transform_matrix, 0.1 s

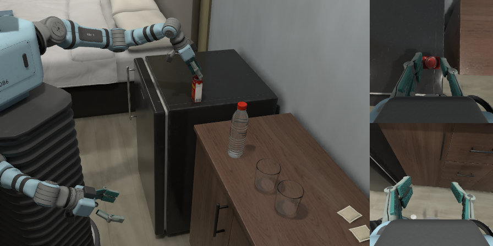R 480 -22 794, 53 65 -55, 78 -63 0, 90. L 421 618 991, 34 36 -87, 73 -68 0, 42. Camera 1050 -658 1717, -38 72 -57, 87 49 4
right matrix: 0.350 0.775 0.526 0.480 0.426 -0.632 0.648 -0.022 0.834 -0.002 -0.552 0.794; gripper: 0.090
left matrix: 0.589 0.732 0.343 0.421 0.634 -0.682 0.365 0.618 0.501 0.002 -0.866 0.991; gripper: 0.042

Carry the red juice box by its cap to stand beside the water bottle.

right matrix: 0.350 0.775 0.526 0.480 0.426 -0.632 0.648 -0.022 0.834 -0.003 -0.551 0.794
left matrix: 0.588 0.732 0.344 0.423 0.631 -0.681 0.371 0.620 0.506 -0.001 -0.863 0.987
